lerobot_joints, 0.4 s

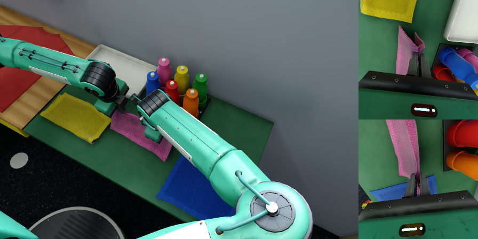R joints 112 46 -122 116 -95 64 -20, 556 -222 115, 20 1 -98, 98 -1 20, 7. L joints 82 13 -85 98 70 -93 -7, 563 -47 117, 21 0 -98, 98 -1 21, 5. Torso joints 593. Base. Camera 224 -421 841, 47 21 -86, 46 -89 4
{"right_j1.pos": 111.8, "right_j2.pos": 46.4, "right_j3.pos": -122.2, "right_j4.pos": 116.3, "right_j5.pos": -94.8, "right_j6.pos": 63.9, "right_j7.pos": -20.3, "right_grip.pos": 7, "left_j1.pos": 81.7, "left_j2.pos": 13.0, "left_j3.pos": -85.0, "left_j4.pos": 98.3, "left_j5.pos": 70.0, "left_j6.pos": -92.7, "left_j7.pos": -6.7, "left_grip.pos": 4, "t1.pos": 592.7, "forward.pos": 0.0, "left.pos": 0.0, "turn_left.pos": 0.0}

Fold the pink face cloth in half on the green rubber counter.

{"right_j1.pos": 113.0, "right_j2.pos": 46.3, "right_j3.pos": -121.3, "right_j4.pos": 115.6, "right_j5.pos": -95.2, "right_j6.pos": 64.5, "right_j7.pos": -20.7, "right_grip.pos": 5, "left_j1.pos": 83.3, "left_j2.pos": 12.6, "left_j3.pos": -84.7, "left_j4.pos": 97.6, "left_j5.pos": 69.0, "left_j6.pos": -93.3, "left_j7.pos": -7.2, "left_grip.pos": 2, "t1.pos": 592.7, "forward.pos": 0.2, "left.pos": 0.1, "turn_left.pos": 0.0}
